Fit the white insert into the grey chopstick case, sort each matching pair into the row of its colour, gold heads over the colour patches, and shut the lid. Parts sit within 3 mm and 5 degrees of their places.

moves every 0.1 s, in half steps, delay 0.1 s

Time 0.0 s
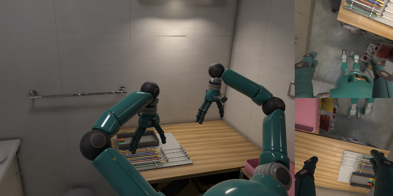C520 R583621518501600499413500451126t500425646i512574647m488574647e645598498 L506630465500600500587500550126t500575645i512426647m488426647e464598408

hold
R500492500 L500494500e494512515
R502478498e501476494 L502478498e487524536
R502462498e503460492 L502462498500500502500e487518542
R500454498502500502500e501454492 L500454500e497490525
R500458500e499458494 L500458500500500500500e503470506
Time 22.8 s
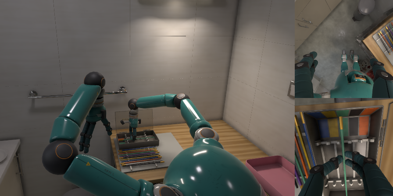C520 R484693590500600500477500597002t500490645i512509647m488509647e554620567 L456619455500600500549500587126t500575645i512426647m488426647e445596389

hold
hold
Rt500504499i500497499
Rt500501500i500499500m500499500
Rt500499500i500501500m500501500
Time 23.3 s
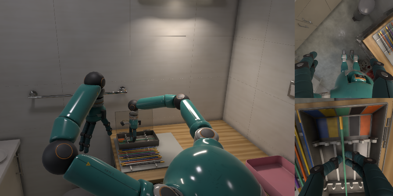C520 R484695590500600500477500597003t500490646i512509647m488510647e554620567 L456619455500600500549500587126t500575645i512426647m488426647e445596389

Rt500498500i500502500m500502500
hold
hold
R500496500
R500480500
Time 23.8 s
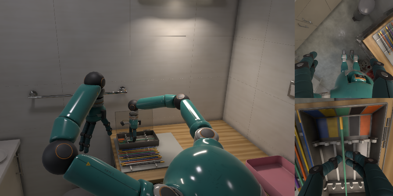C520 R484694590500600500477500597007t500488646i512511647m488511647e554620567 L456619455500600500549500587126t500575645i512426647m488426647e445596389

R500460498500496500500
R506446483500476500500
R509444464500450500500e522474497
R513464446500424500500e528478498
R517488433502406498500e530486500
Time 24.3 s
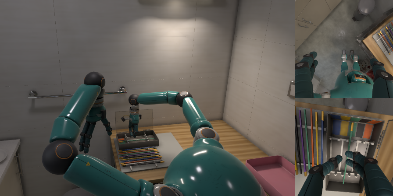C520 R486683583500600500446500584007t500488646i512511647m488511647e558615566 L456619455500600500549500587126t500575645i512426647m488426647e445596389

R519500429502398500500
R519500429500398500500
R519500431500398498500
R519500429500398498500
R519502429500396500500e516496500
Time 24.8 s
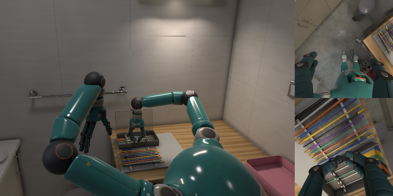C520 R491682564500600501400500505007t500488646i512511647m488511647e565615567 L456619455500600500549500587126t500575645i512426647m488426647e445596389

R519502429498398500500e512492498
R517500429500398498500e506494499
R519500429500396498500e502498500
R519500429500396500500e502500500
R519500431500398500500e498498498
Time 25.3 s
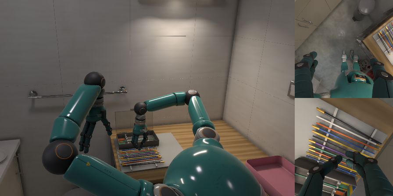C520 R496683545500600501439500421007t500488646i512511647m488511647e567614567 L455619455500600500549500587126t500575645i512426647m488426647e445596389

R517500433500402500500e492494497
R516500435500408498500
R513506446500420498500
R511514458500438500500
R507518475498464500500
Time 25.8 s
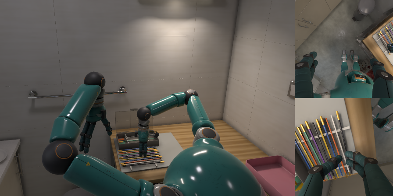C520 R500684530500600501512501401007t500488646i512511647m488511647e564614567 L456619455500600500549500587126t500575645i512426647m488426647e445596389

R503520490498484500500
R502516498
hold
hold
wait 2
R510514503
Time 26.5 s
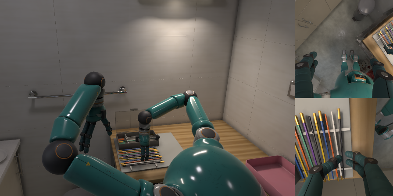C520 R501687528500600500519500402007t500488646i512511647m488511647e564615567 L456619455500600500549500587126t500575645i512426647m488426647e445596389

R521526503
R523528505
R519522504500498500500
R510520501
R504518499
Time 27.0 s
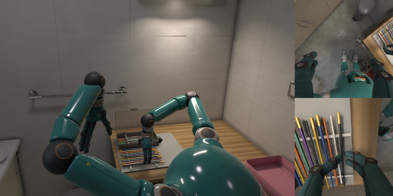C520 R505693529500600500520500402007t500488646i512511647m488511647e567617568 L456619455500600500549500587126t500575645i512426647m488426647e445596389

R502516498
R501512496
R501510494t500499500
R501510492t500499500
R500506488
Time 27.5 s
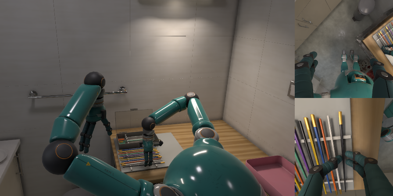C520 R506696528500600500520500402007t500487646i512511647m488511647e566618568 L456619455500600500549500587126t500575645i512426647m488426647e445596389

R502500486
R503486490
R502474498
R500480502
hold
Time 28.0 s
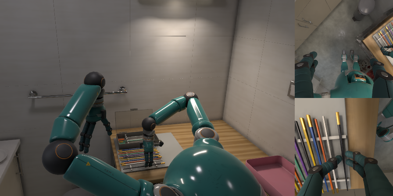C520 R506693526499600500520500402007t500487646i512511647m488511647e566617568 L456619455500600500549500587126t500575645i512426647m488426647e445596389

hold
hold
R480494515500498500500t500505500i500495500m500495500e492492497
R462490529500496500500
R450494537500494500500t500505500i500495500m500495500
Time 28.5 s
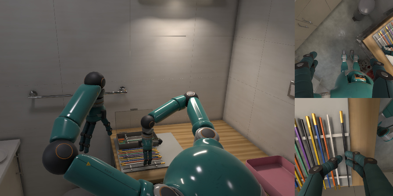C520 R502692529500600500521500402001t500490646i512508647m488509647e564616567 L456619455500600500549500587126t500575645i512426647m488426647e445596389

R452500537500494500500t500502499i500498499m500498499
R463502527500496500500t500505498i500496498m500496498
R476504517t500506497i500495498m500496498
R487510510502498500500t500505498i500496499
R496514503t500501500i500499500m500499500
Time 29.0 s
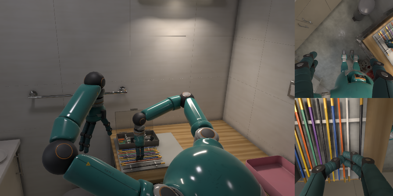C520 R494693535500600500525500403000t500495644i512504646m488505645e559618567 L456619455500600500549500587126t500575645i512426647m488426647e445596389

R500512500
R500506500
hold
hold
R502500498
R501502496t500499500i500501500m500501500
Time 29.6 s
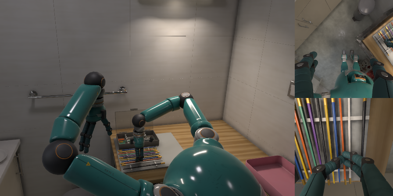C520 R494695535500600500525500403000t500494645i512504646m488505646e559618567 L456619455500600500549500587126t500575645i512426647m488426647e445596389

R501504494t500496500i500504500m500503500
R501506494t500494501i500506501m500505501
R501510494m500505501
R501512496t500495501
R501512496
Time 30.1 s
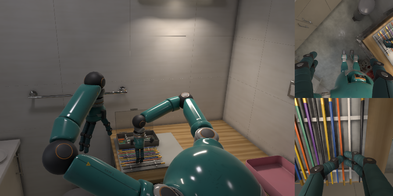C520 R494695534500600501525501403002t500491644i512510647m488509647e558618567 L456619455500600500549500587126t500575645i512426647m488426647e445596389

Rt500495502
hold
hold
R502496500t500494503i500502500m500501500
R502480500
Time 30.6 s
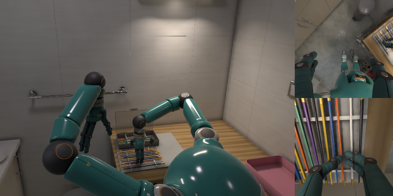C520 R494695534500600501525501403006t500488645i512511647m488511647e558618567 L456619455500600500549500587126t500575645i512426647m488426647e445596389

R500460500t500495502i500501500e510480497
R504448501t500500499e516476496
R520454511t500503499e534482499
R535470520t500503499
R529494518
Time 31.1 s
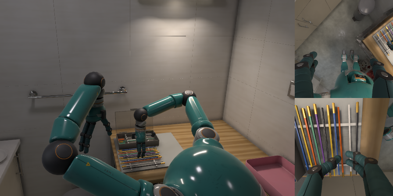C520 R498685536500600500525500403008t500486646i512512647m488511647e565614567 L455619455500600500549500587126t500575645i512426647m488426647e445596389

R513514508
R504518501
R500508500
hold
hold
hold
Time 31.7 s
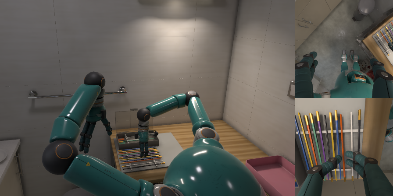C520 R500687537500600500525500403008t500487646i512512647m488511647e567615567 L456619455500600500549500587126t500575645i512426647m488426647e445596389

R489508495
R479516491
R474522489
R474524489
R483522494
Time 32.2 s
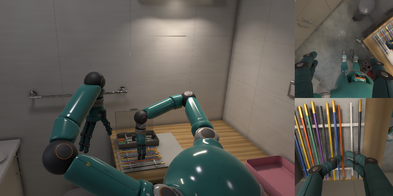C520 R495691535500600500525500403008t500487646i512512647m488511647e560617567 L456619455500600500549500587126t500575645i512426647m488426647e445596389

R494518497
R498516498
R500516498
R500514500
R502510498
